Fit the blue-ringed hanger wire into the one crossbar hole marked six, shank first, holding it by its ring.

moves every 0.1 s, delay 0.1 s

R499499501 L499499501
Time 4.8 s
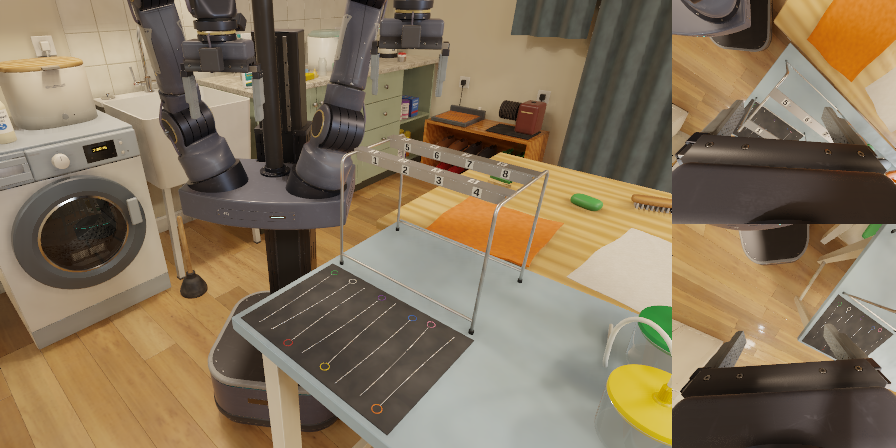C529 R448553444500600500599500485110e401497506 L532546460500600500599500485110e519498537

R499497501 L499497501
R499492501e500492500 L499491501e500492500
R500484501e500483500 L499484501e500483500
R500477501e500478500 L500477501e500478500
R499472501e500478500 L500472502e500478500
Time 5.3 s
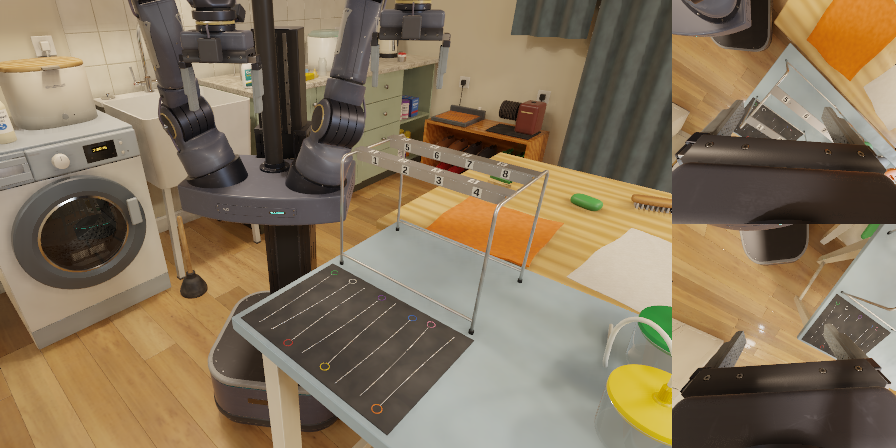C529 R449547444500600500599500485110e401492506 L532540460500600500599500485110e519493537

R499473501e500478500 L499473501e500478500
R499476502e500478501 L499477501e500479500
R499479502e500479500 L499479501e500479500
R499478501e500479500 L499478502e500479500
R499480501e500479500 L499479502e500479501
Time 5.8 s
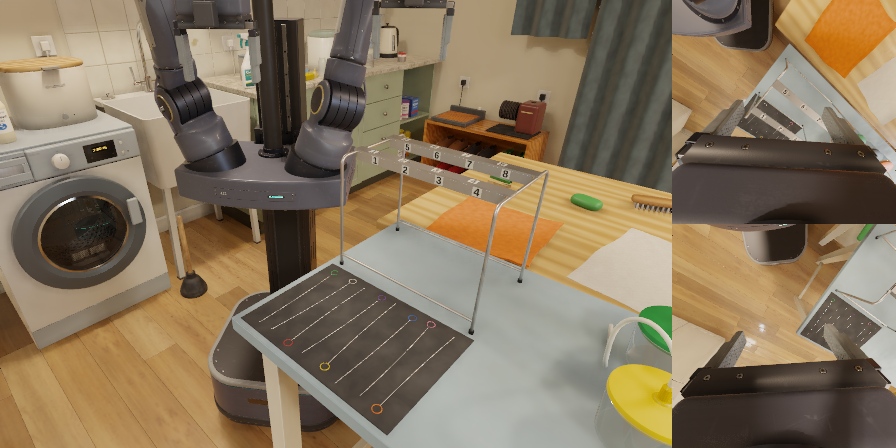C529 R448534444500600500599500485110e401480506 L532527460500600500599500485110e519481536

R500480501e500479500 L499479501e500479500
R500480501e500478500 L500480501e500478500
R499485501e499480500 L499486501e499480501
Re499488501 L499493501e499488501
hold
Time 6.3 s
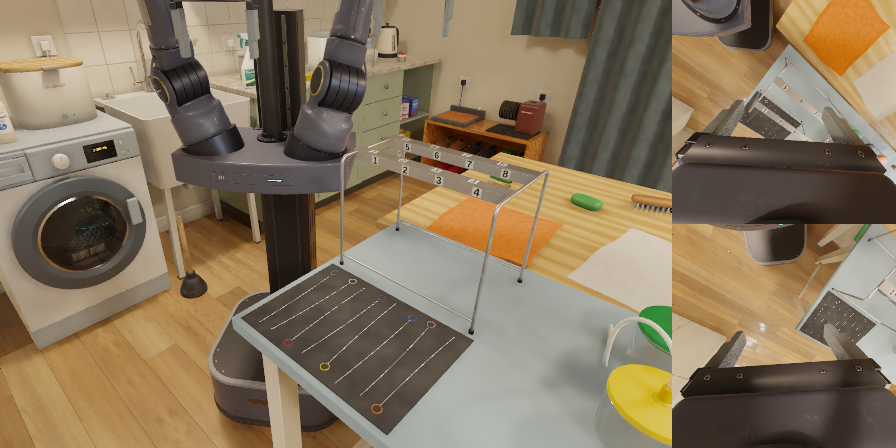C529 R448526444500600500599500485110e401470506 L532520460500600500599500485110e519471537

hold
hold
hold
L497504490500497500494
L496510478500493500489
L496513471500488500500
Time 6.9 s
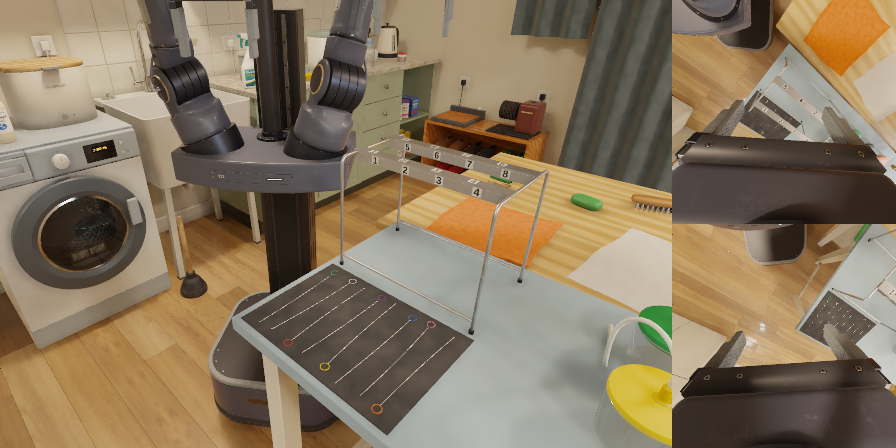C529 R448526444500600500599500485110e401471506 L532521457500600500599500487110e520471533

L495513471499484500483
L495513473499481500500
L495512474499480500478
L495512474500481500500
L495512474500481500477
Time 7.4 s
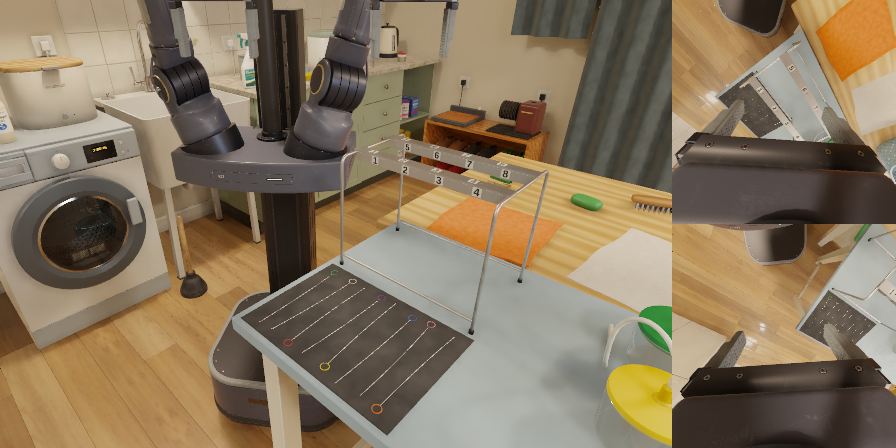C529 R449527444500600500599500485110e401471506 L530528442500600500598500518099e526471519

L495512474499481500500
L495512475499481500495
L495512475499480500500
L495512475500480500494
L496512475500481500500
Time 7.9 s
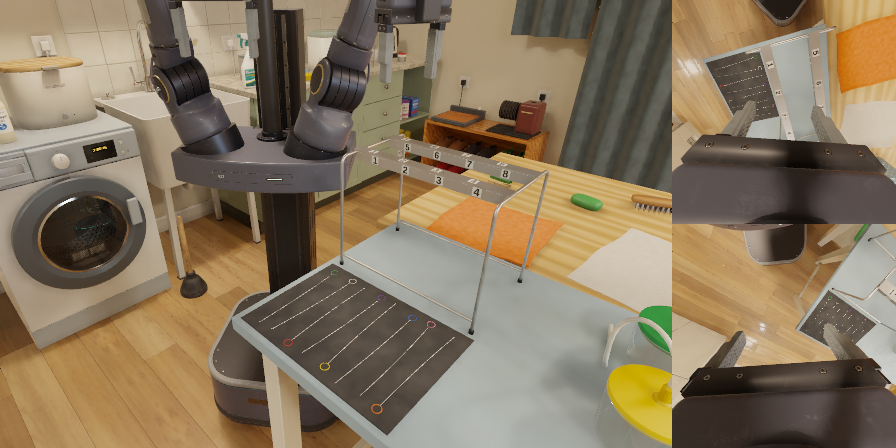C529 R449526444500600500599500485110e401471506 L527535428500600500586500552073e531474505

L495513474499481500495
L495514474499481500500
L495513475499481500495
L495513475500480500500
L495513476500481500495
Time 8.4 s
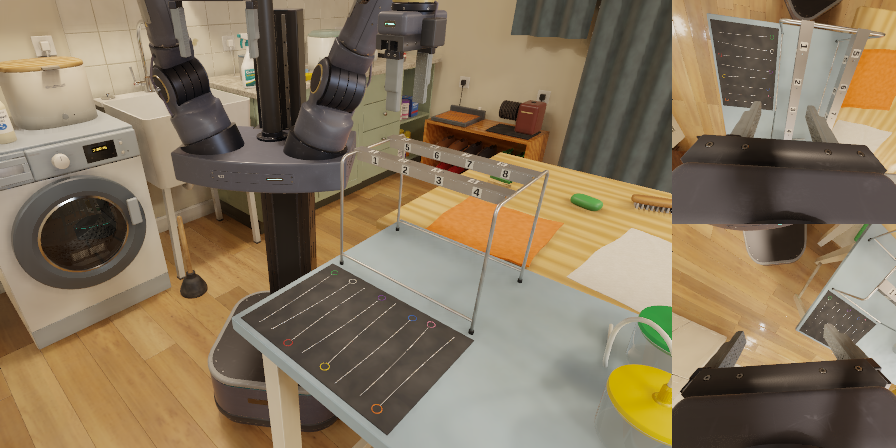C529 R449526444500600500599500485110e401471507 L525543414500600500563500578062e533478491

L496515476499481500500
L496515476499481499494
L496515476499481499500
L496516476500481500495
L496517478499481500500
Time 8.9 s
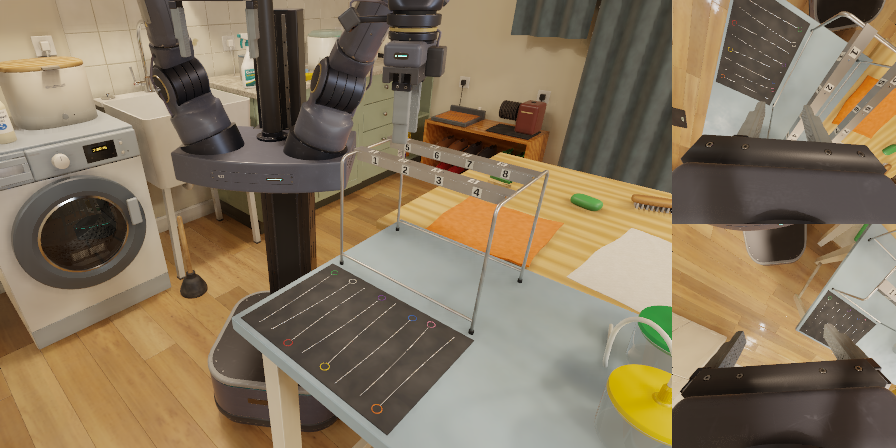C529 R449526444500600500599500485110e401471507 L523551401500600500532500595046e532484477

L496518478499480500500
L497519479499481500500
L497521481500481500500
L497522483500481500500e498515480
L498524484499481500497e499515481
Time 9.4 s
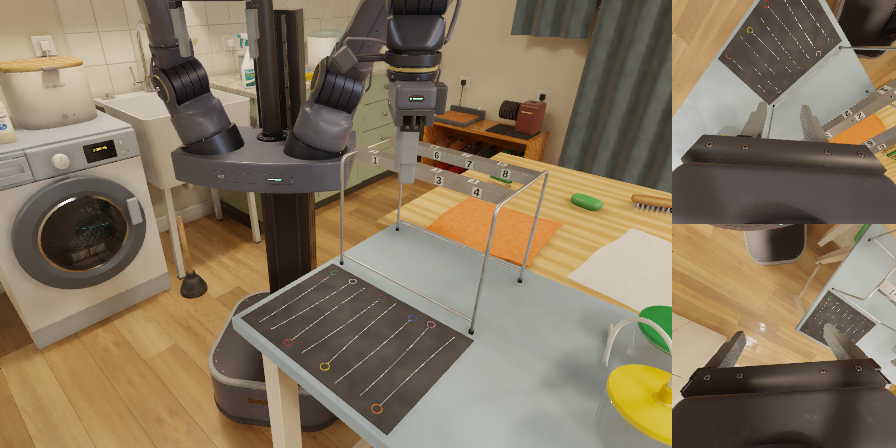C529 R449526444500600500599500485110e401471507 L521562389500600500497500600046e530491465

L499525487499481500500
L499526490500481500500
L500527492500481500500
L501528495499481500500
L501529497499481500500
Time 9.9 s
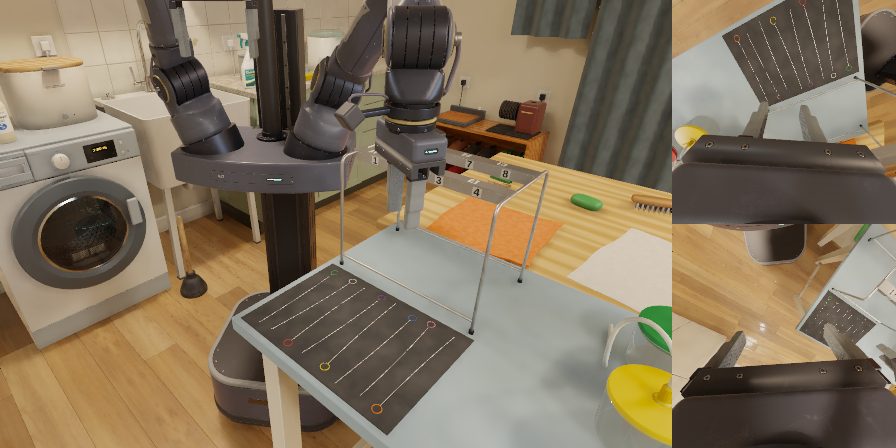C529 R449526444500600500599500485110e401471507 L521576383500600500463500593043e529497458

L501529499500480500500
L502529501500481500500
L503532503499482500500
L505539505499486500500
L507546508500490500500e507517490
